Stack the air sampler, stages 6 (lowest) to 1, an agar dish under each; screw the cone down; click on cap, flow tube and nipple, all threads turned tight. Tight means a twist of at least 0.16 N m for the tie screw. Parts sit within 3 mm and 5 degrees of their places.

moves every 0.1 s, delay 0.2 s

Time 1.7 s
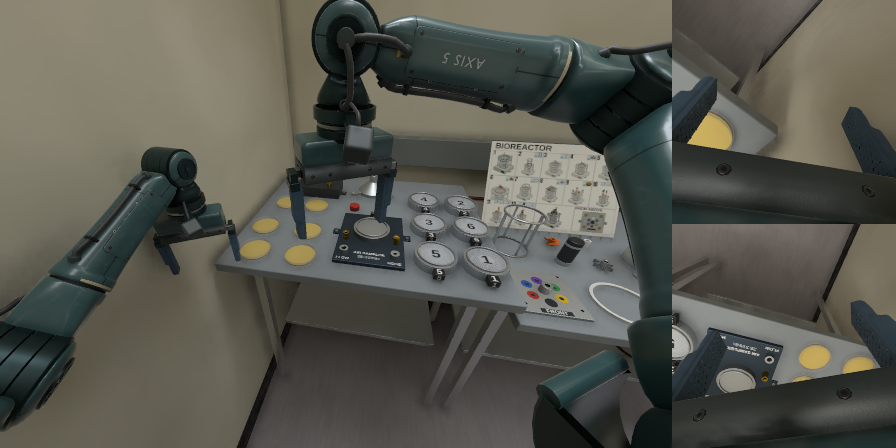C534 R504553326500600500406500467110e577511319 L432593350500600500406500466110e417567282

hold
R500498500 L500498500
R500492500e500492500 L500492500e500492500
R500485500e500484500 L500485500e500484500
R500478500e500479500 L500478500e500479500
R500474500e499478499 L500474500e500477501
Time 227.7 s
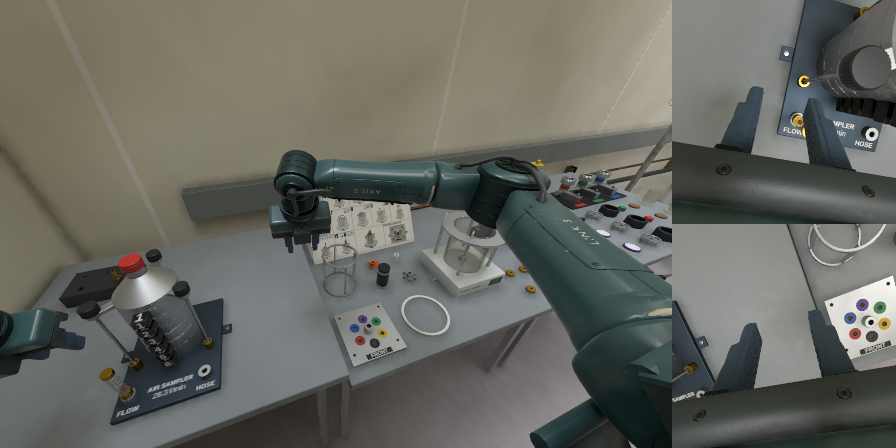C534 R483591361494594534598500518042e560541331 L383600310485590542594500534036e368537217

L476500544501500500500e506497537
L482501547502500500500e509498542
L489501549
L494501550501499501500
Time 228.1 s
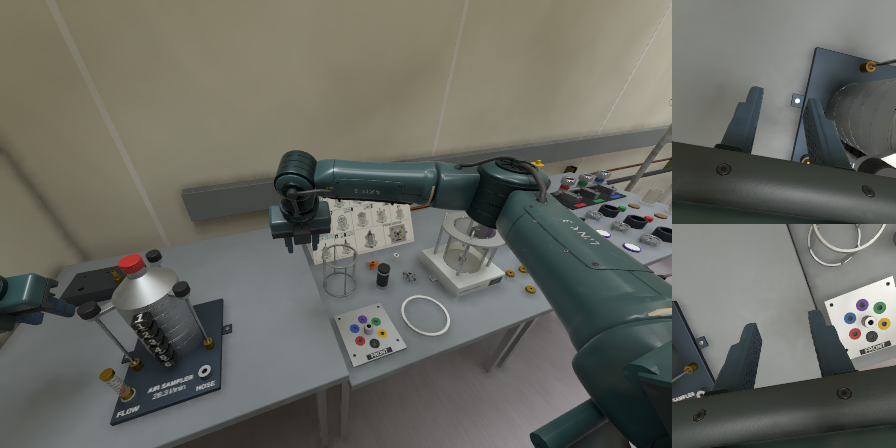C534 R483591361494594534598500518042e560541330 L370598326485589543594500534036e370535229

L499501548501499501500
L501501545
L502501535501500501500
L502501523
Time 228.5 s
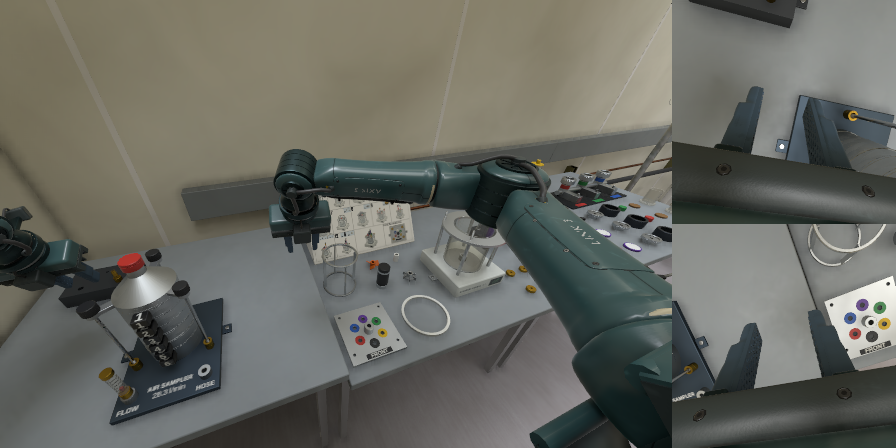C534 R483591360494594534598500518042e560541330 L366597346484588544594500534036e376535248

L502501512501500500500
hold
hold
L500500500
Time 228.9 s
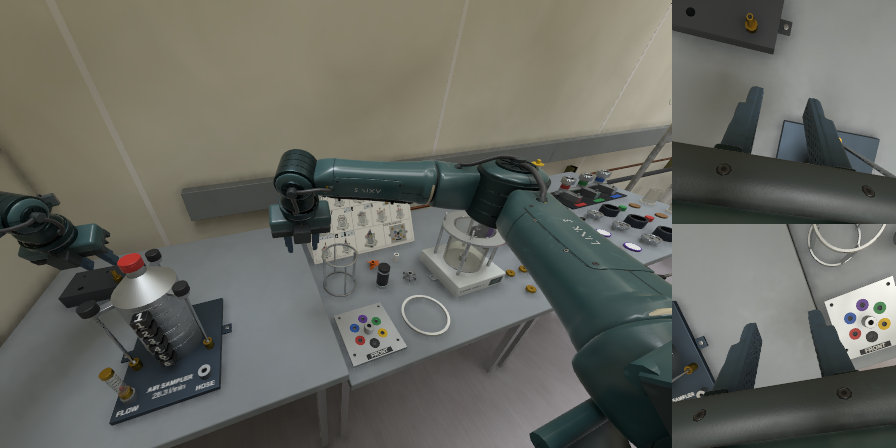C534 R483591360494594534598500518042e560541330 L367597357484588545594500534036e382538259

B506503500
B518511499
B532519499
B542524499
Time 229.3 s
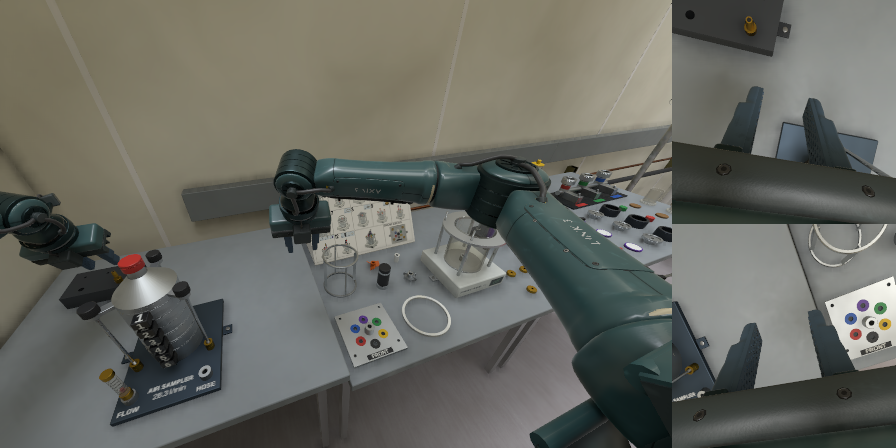C534 R483590361493594534598500518042e560541330 L367597358484588545594500534036e382538259

B545526499
B540524499
B531518499
B518510499
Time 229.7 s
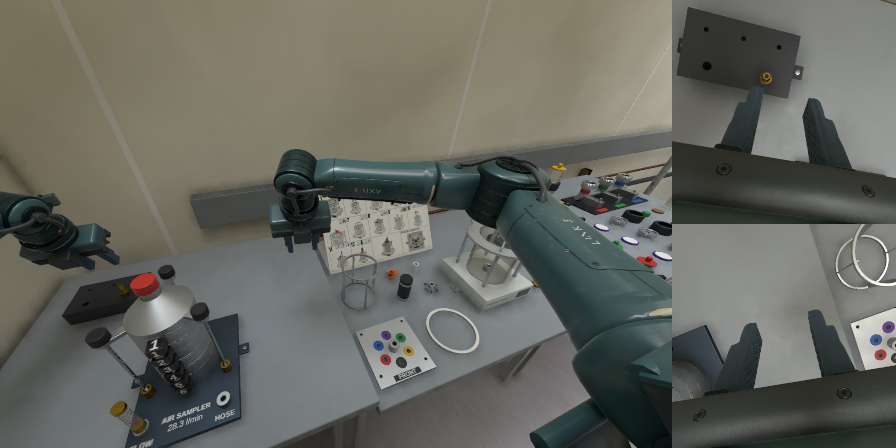C534 R483591360494594534598500518042e563541328 L367598357484588545594500534036e385538256

hold
hold
hold
hold
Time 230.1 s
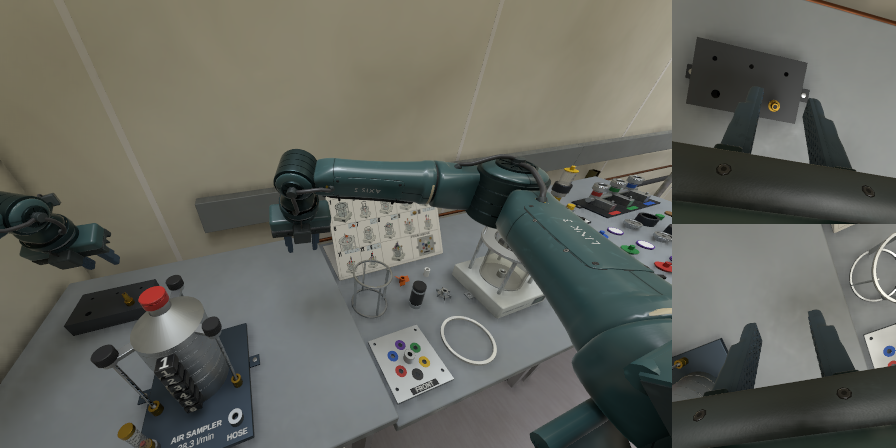C534 R483591360494594534598500518042e560541330 L367598357484588545594500534036e382538259

hold
hold
hold
hold
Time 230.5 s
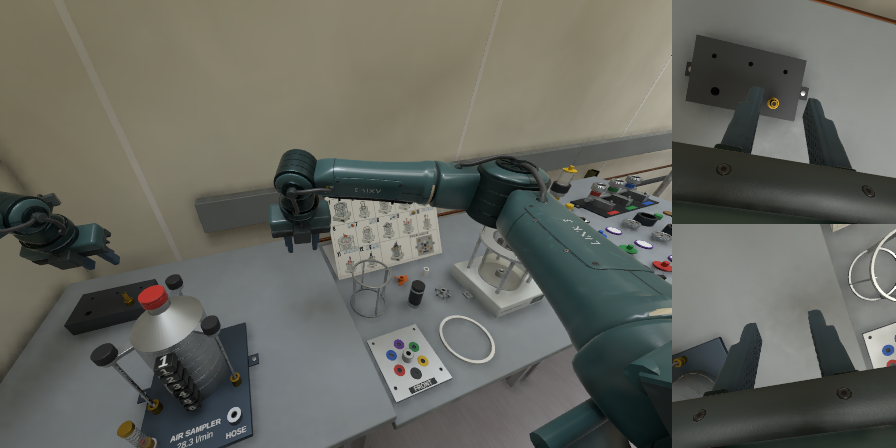C534 R483591360494594534598500518042e560541330 L367598357484588545594500534036e382538259

hold
L500506500
L500513499
L500523499
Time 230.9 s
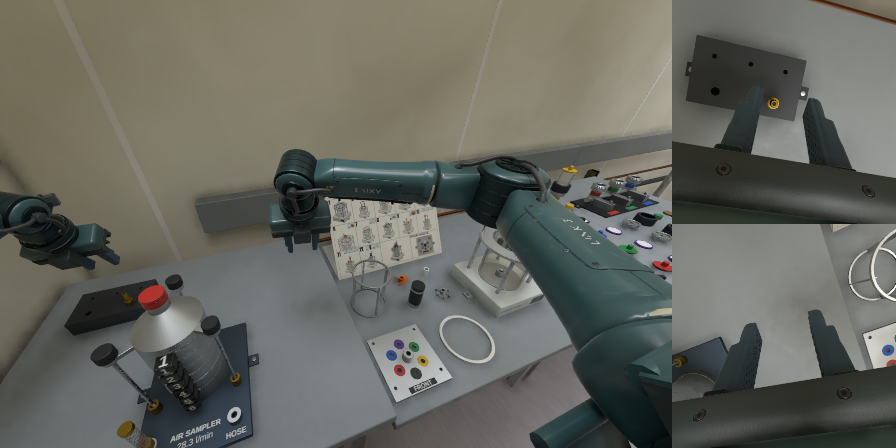C534 R483591360494594534598500518042e560541330 L367598357484588545594500534036e382538259

L500531499
L500534500
L500531500
L500523499
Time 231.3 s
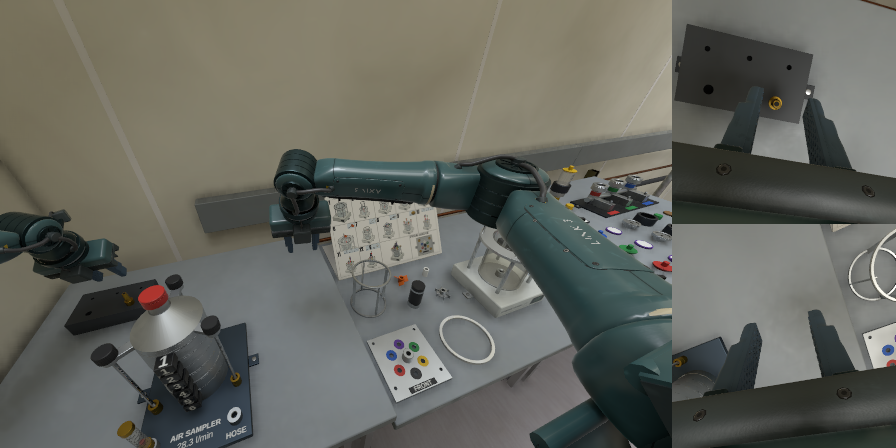C534 R483591361494594534598500518042e560541330 L367608357484588545594500534036e383542259

L499515499
L500508500
hold
hold
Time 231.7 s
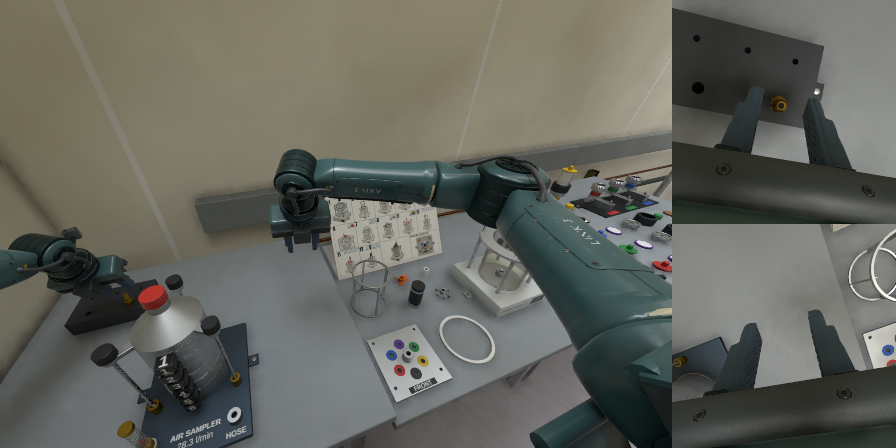C534 R483591361494594534598500518042e560541330 L367618357484588545594500534036e384547261

hold
L499504501
L498509502
L499514502
L499517501
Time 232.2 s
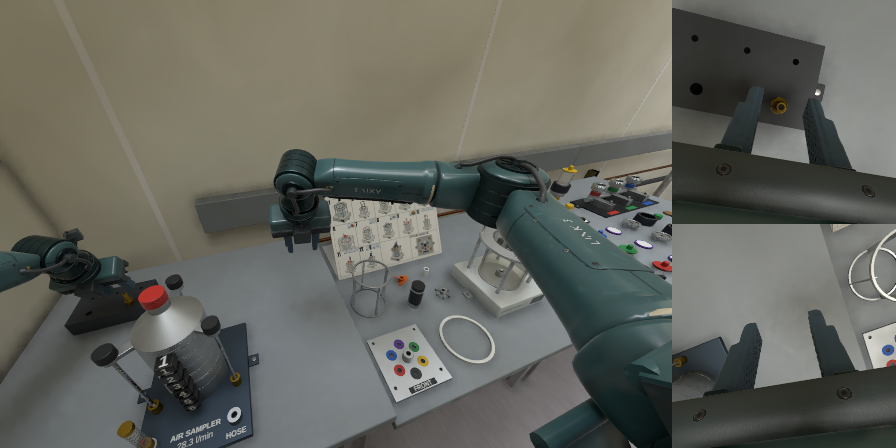C534 R483591361494594534598500518042e560541330 L366619358484588545594500534036e384548261

L499515500
L500511500
hold
hold
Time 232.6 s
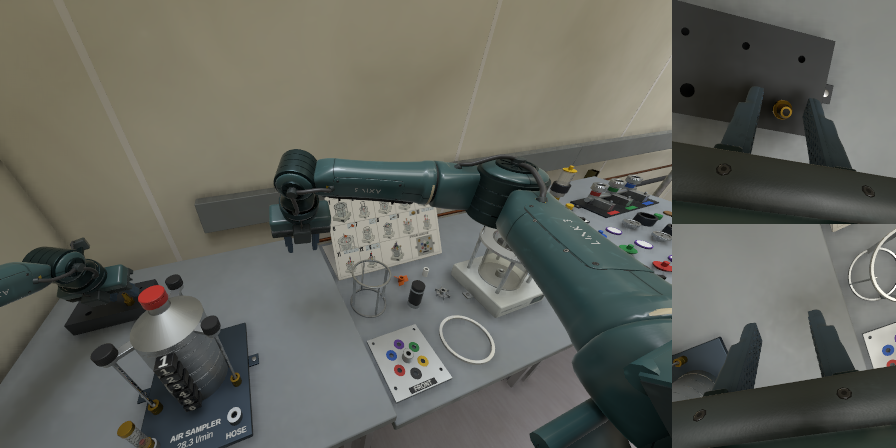C534 R483591360494594534598500518042e560541330 L366625358484588545594500534036e386552263

L500500500
hold
L500500500500500500464
hold
hold
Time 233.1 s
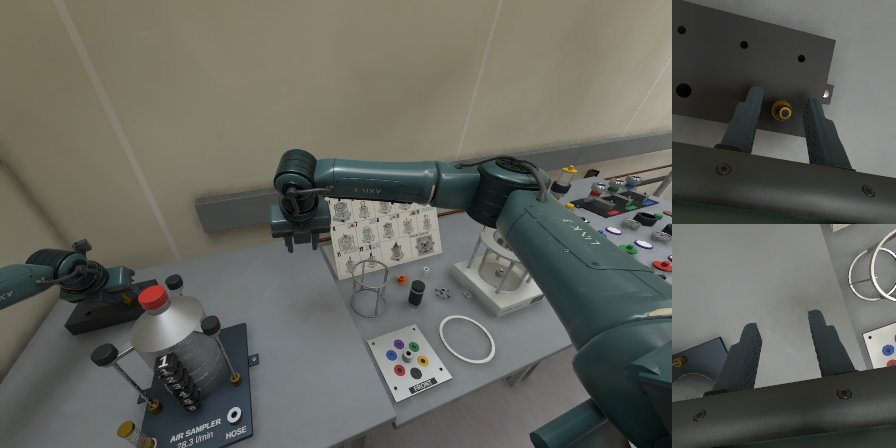C534 R483591361494594534598500518042e560541330 L366626358484588545594500534036e386553263

hold
hold
hold
L500499500
